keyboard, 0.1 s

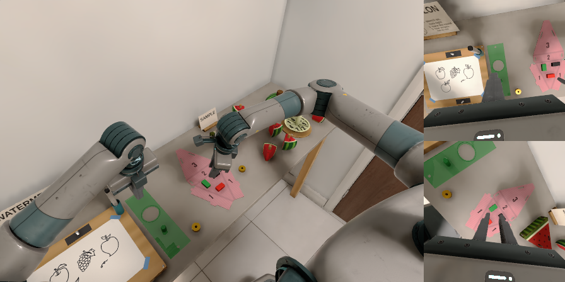R 8 680 514, -20 96 19, 2 -19 98, 27. L -213 614 375, -12 98 13, 73 0 68, 0. Base. Camera 798, 1 72 70, 100 -1 0

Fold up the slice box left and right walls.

R> d4 s3 i1 q8 l2
